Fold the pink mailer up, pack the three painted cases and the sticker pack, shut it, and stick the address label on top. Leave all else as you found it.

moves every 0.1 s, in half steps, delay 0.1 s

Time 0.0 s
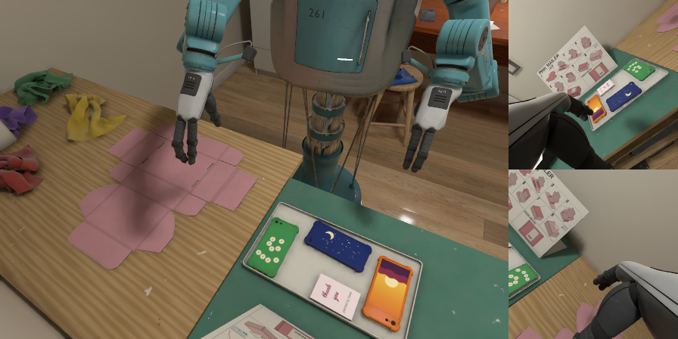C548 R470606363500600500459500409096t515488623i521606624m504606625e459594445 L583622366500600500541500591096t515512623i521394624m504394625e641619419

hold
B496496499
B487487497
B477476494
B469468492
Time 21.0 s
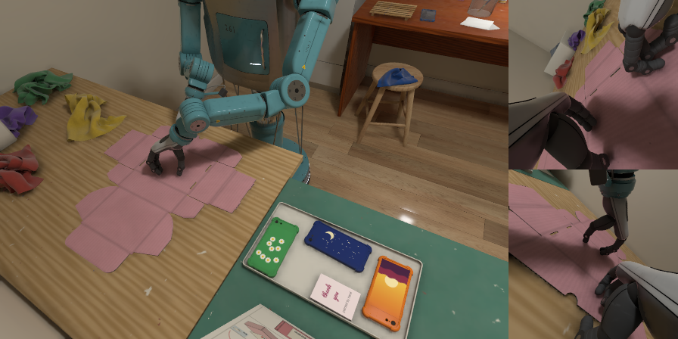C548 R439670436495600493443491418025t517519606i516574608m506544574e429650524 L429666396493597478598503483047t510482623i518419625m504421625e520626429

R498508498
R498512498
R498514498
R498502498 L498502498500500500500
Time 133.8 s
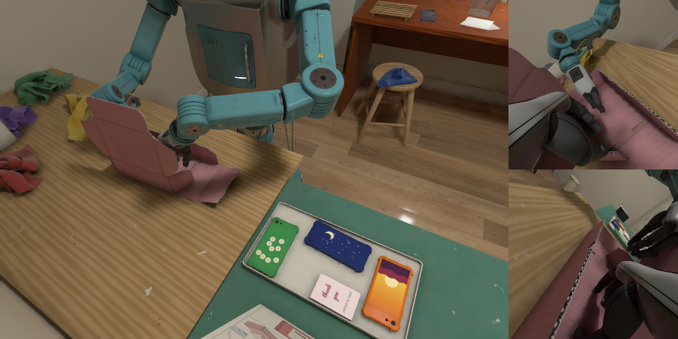C548 R411668408492599488582499443040t515509615i515584617m506543574e387636494 L443647388500600500591500458017t515469624i521437625m505437625e532600390

R498530504i500501501 L539504488477498525500t500495500i500504500m500505500
L533512486479498525500t500495500i500505500m500505500
L521548488488500515500t500496500m500505500
Rt501502501 L505578489494500505500t500496500i500505500m500505500
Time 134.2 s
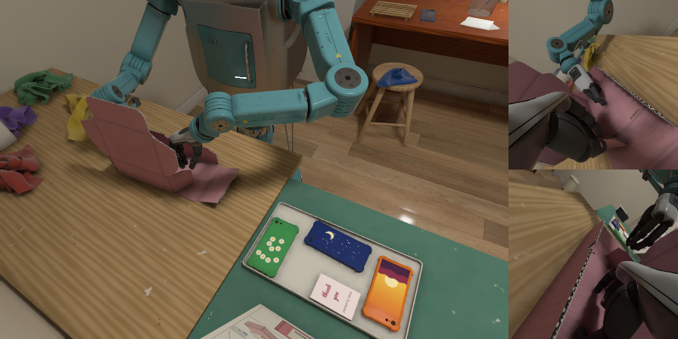C548 R411668408492599487582499443040t515509615i515584616m506543574e387636494 L449648385483597484591509458006t515464624i521442625m505443625e548602393

L472560501495498494500t500496500i500505500m500505500
L441526517492496487500t500496500i500505500e434502489
L426506518492496487500t500493498i500504498m500502499
L423502513495498491500t501483493i499511495m500505497
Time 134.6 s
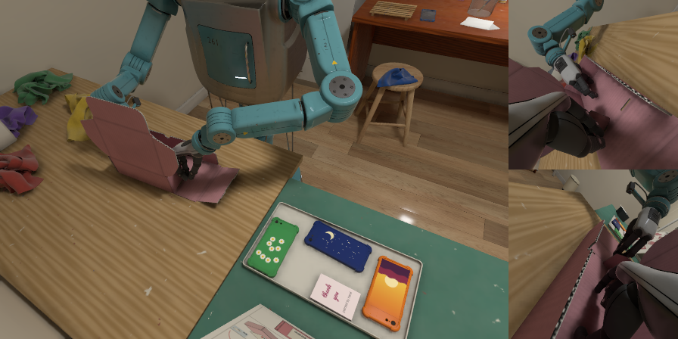C548 R411668408492599487582499443040t515509615i515584616m506543574e387636494 L444659386485597479591505459000t515459625i521447626m505450625e542607393

Ri500501501 L427502494t502481492i499512495m500506497
L440498483t501491497i499507498m500503499
L484486500t501498500i499502500m500500501
Ri501501501 L530470521t500499499
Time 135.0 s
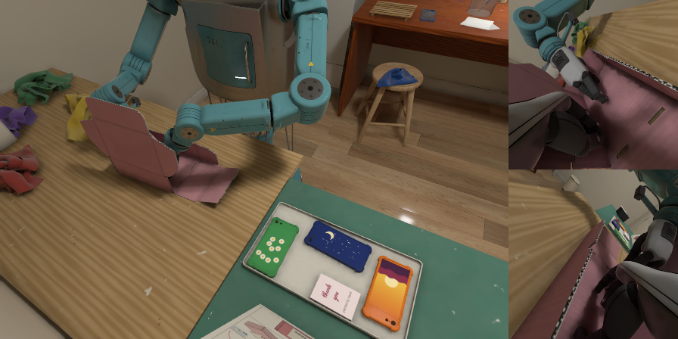C548 R411668408492599487582499443040t515509615i515584616m506543574e387636494 L430659386490597477592500460000t515456623i522449625m504452624e526607393

L559452522504498498500i500502499m500499500
L564440515508500495500
L567454525508500495500
L571472540506500497500e572480500
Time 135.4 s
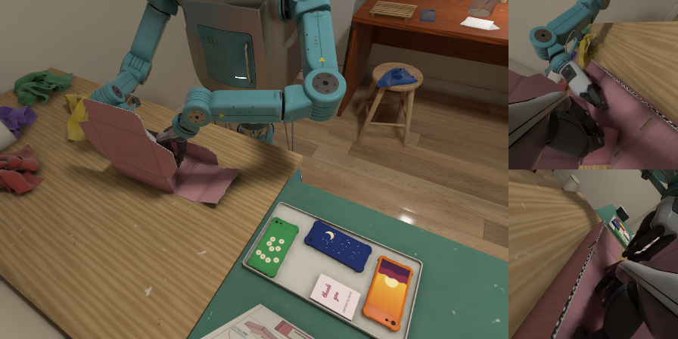C548 R411668408492599487582499443040t515509615i515584616m506543574e387636494 L440650390491597478592500460000t515458624i521448625m504451625e536603391

L576488554e575486508
L575496558e574492514
L569512563508500497500e562500517
Rt501502502 L559532560513500494500
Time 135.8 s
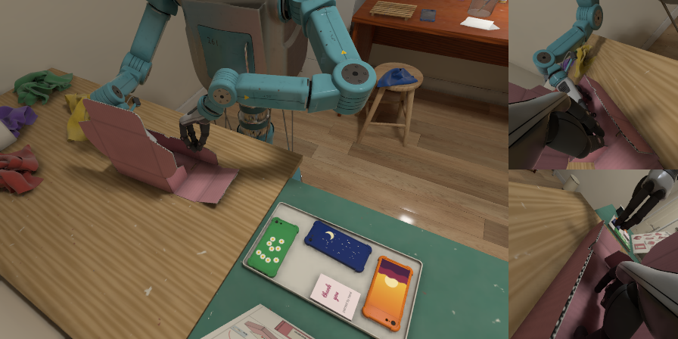C548 R411668408492599487582499443040t515509615i515585616m506543574e387636494 L456645401491598480592500460000t515458623i522448625m504450625e552600393

L536562538511500495500
L511576513
L491556475504500498500
L476524446
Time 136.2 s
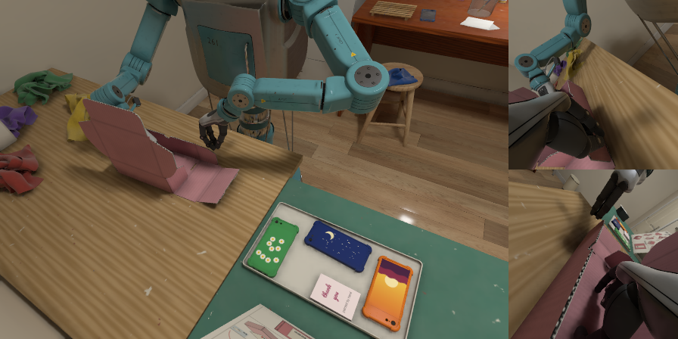C548 R411668408492599488582500443040t515509615i515584616m506543574e387636494 L464656410494599486592500461000t515458623i522448625m504450625e559604396

L461506436504500498500
Ri501501502 L449502441508500497500
L436502465513500494500t500496499
L430500488515500492500
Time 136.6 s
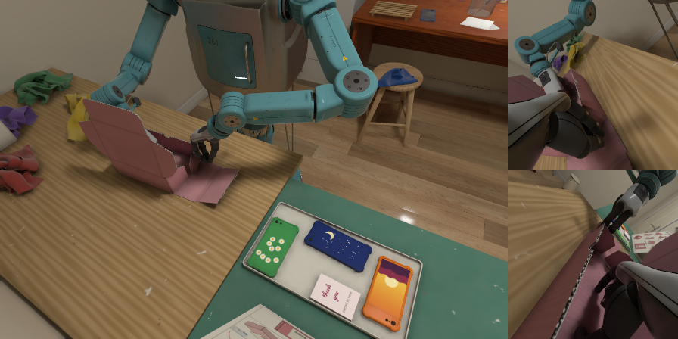C548 R411668408492599488582500443040t515509615i515584616m506543574e387636494 L457660399495599490592500460000t515458624i522448625m504451625e551605394

L429500510513500492500
L435500529511500495500e431502498
L453502547511500495500e450502500
L471500551508498497500
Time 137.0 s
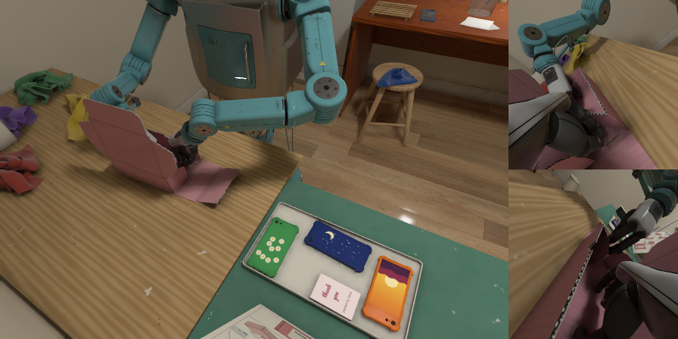C548 R411668408492599487582499443040t515509616i515584617m506543574e387636494 L443659401501600501592500460000t515458624i522448625m504450625e535607393

L493486509498500500500
L511464456491500505500
Ri500502501 L529444434489500505500
L538436443489500505500t500497499
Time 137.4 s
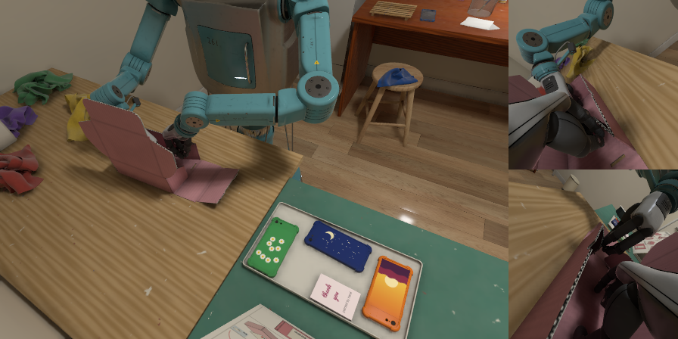C548 R411668408492599487582499443039t515509616i515584617m506543574e387636494 L441655403500600500592500460000t515458624i522448625m504450625e533605392

Rt500502501 L524456465
L509486487
hold
Ri501502501
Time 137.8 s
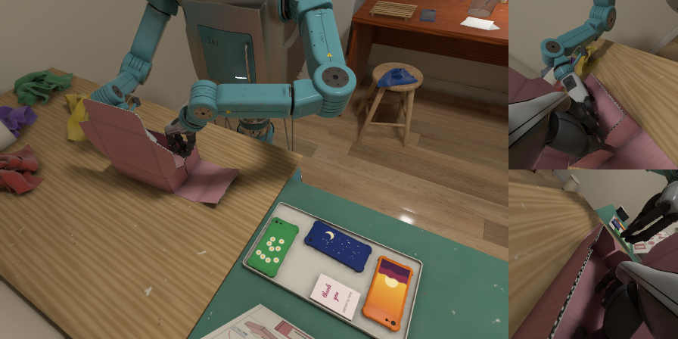C548 R411668408492599487582499443039t515509615i515584617m506543574e387636494 L446646396498600495592500460000t515458624i522448625m504450625e539600391

hold
Rt501502501
hold
Ri501501500 L502502496502500502500t500498500
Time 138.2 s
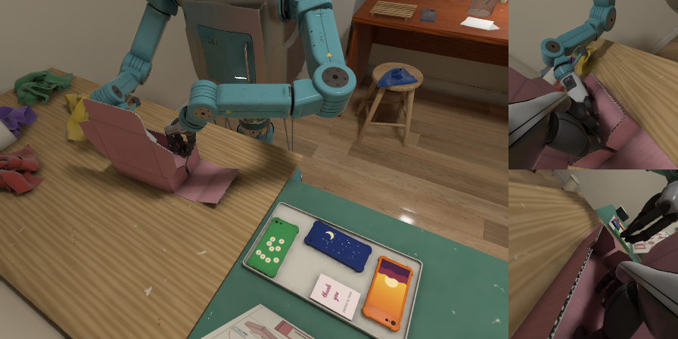C548 R411668408492599487582499443039t515509615i515584616m506543574e387636494 L446646396498600495592500460000t515458624i522448625m504450625e539600391

R498534504 L520502484509502511500t500508502i500491502m499490502
R499538506 L541502471515504523500t500528503i501476503m499473503
R499538506 L553500466519504528500t500538501i500463501m500463501
Ri501500502 L553502466519506528500t500535499i499472499m501466499
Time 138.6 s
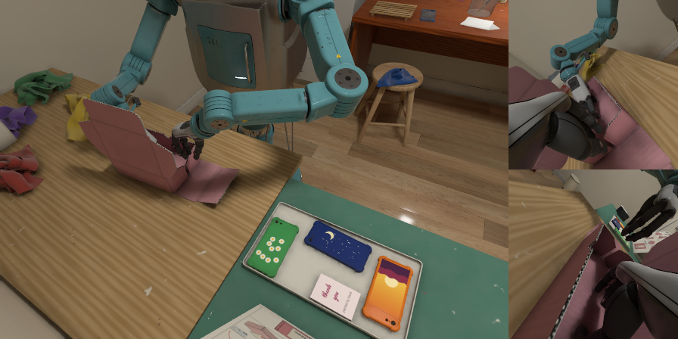C548 R411668408492599487582500443039t515510615i515585615m506543574e387636494 L452646392487599503590513459025t515473626i522433628m503433628e546602392

Rt501501502 L551506466517504528500i499479497
L551512466517502528500e551520527
L553518468515500530500i500495499m500497499
Rt501501502i501500502 L551520468515500530500
